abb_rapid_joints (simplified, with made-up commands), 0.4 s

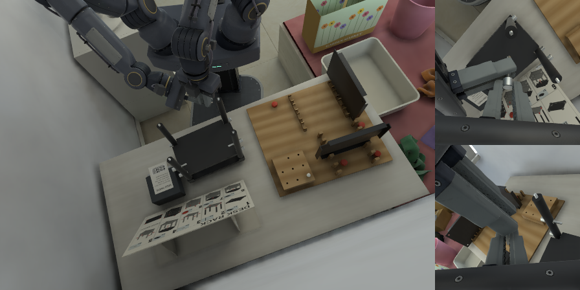R joints -1 31 18 117 80 29 74, 431 73 337, 20 88 -42, 79 -40 -46, 5. L joints -61 29 -46 95 3 63 -10, 446 70 369, 11 -6 -99, 45 89 0, 12. Torso joints 581. Base. Camera 853 252 1092, -34 -17 -93, -5 98 -17
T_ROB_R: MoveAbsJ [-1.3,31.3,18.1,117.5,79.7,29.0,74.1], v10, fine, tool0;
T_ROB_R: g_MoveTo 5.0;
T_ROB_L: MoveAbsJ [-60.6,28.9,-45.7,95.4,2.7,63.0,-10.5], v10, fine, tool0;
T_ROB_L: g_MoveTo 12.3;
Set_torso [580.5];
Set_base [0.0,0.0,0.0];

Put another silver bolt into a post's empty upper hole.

T_ROB_R: MoveAbsJ [-1.4,31.2,18.1,117.5,79.7,29.0,74.1], v10, fine, tool0;
T_ROB_R: g_MoveTo 0.4;
T_ROB_L: MoveAbsJ [-60.6,28.9,-45.7,95.5,2.6,63.0,-10.5], v10, fine, tool0;
T_ROB_L: g_MoveTo 26.3;
